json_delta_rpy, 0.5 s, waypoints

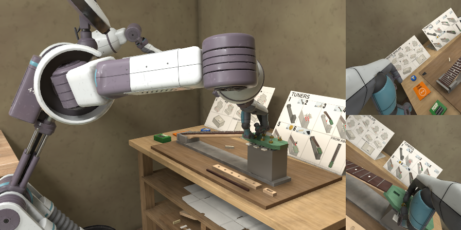R 710 -171 167, 6 0 -100, 96 27 6, 5, tips 24 40 133, 26 76 135, 9 54 93. L 561 516 352, 1 0 -100, -100 0 -1, 42, tips 22 -16 147, 21 -101 148, 9 -55 93. Base. Camera -19 -1274 566, 33 92 -23, 94 -35 -4

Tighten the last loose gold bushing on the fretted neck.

{"right": {"position": {"x": 1.1, "y": -0.3, "z": 1.1}, "rotation": {"roll": 1.1, "pitch": -0.4, "yaw": 6.1}, "grip": 0.00, "thumb": {"thumb_x": 0.0, "thumb_y": 5.0, "thumb_z": 0.0}, "index": {"index_x": 0.0, "index_y": -5.0, "index_z": 1.0}, "middle": {"middle_x": 0.0, "middle_y": 0.0, "middle_z": 0.2}}, "left": {"position": {"x": 0.6, "y": 0.3, "z": -0.5}, "rotation": {"roll": 0.2, "pitch": -0.3, "yaw": -0.5}, "thumb": {"thumb_x": -1.9, "thumb_y": -0.7, "thumb_z": -0.3}, "index": {"index_x": -0.1, "index_y": 0.0, "index_z": 0.0}, "middle": {"middle_x": 0.0, "middle_y": 0.0, "middle_z": -0.5}}, "base": {"forward": 0.0, "left": 0.1, "turn_left": 0.0}}
